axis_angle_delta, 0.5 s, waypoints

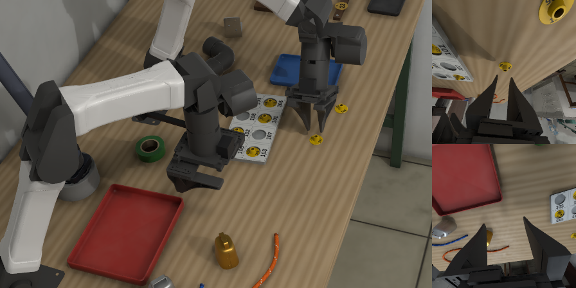R 269 9 107, -5 1 -100, 1 100 1, 75. L 439 254 38, 5 -51 -86, 100 2 5, 25. Camera 763 -757 1083, -34 62 -71, 92 37 -12

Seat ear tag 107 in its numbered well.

right position: 0.0 0.0 0.0
left position: 0.5 0.0 -0.7; rotation: -0.01 0.97 0.23 0.8
